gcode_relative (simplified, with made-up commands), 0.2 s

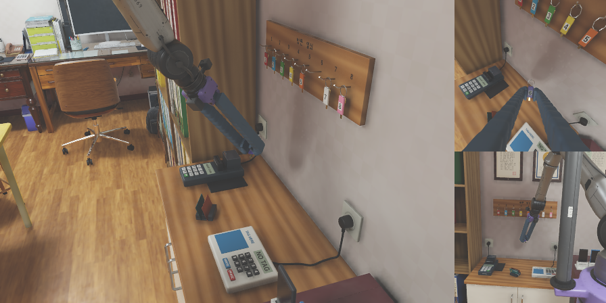R 868 419 274, 56 25 -79, 60 -78 18, 19. Camera 530 -533 799, 23 85 -47, 96 -28 -3

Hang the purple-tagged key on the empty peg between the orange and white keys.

G91 G1 X4.4 Y-11.3 Z28.6 A4.6 B-5.1 C-4.9 S10.9
